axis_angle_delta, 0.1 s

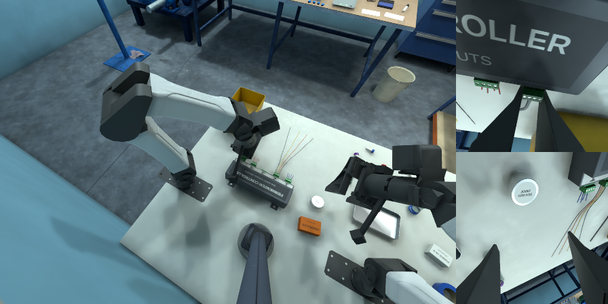R 219 -153 97, 34 41 -85, -18 91 37, 75. L 239 155 30, 42 1 -91, -1 100 0, 19. Camera -100 34 631, 46 26 -85, 49 -87 0

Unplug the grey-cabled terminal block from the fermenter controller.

left position: 6.2 -2.2 3.4; rotation: -0.34 -0.91 0.26 16.9; gripper: 0.9
